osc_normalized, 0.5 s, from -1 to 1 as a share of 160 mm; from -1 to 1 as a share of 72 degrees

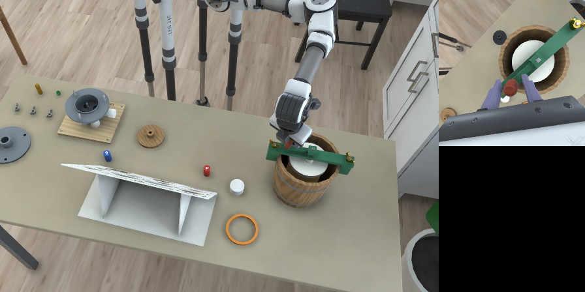R 774 -71 260, -9 30 -95, 95 31 0, 42. Base. Camera 1238 -642 1278, -45 31 -84, 51 86 4

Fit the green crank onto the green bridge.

[0.011, -0.038, 0.148, 0.000, 0.000, 0.000, 0.09, 0.000, 0.000, 0.000]
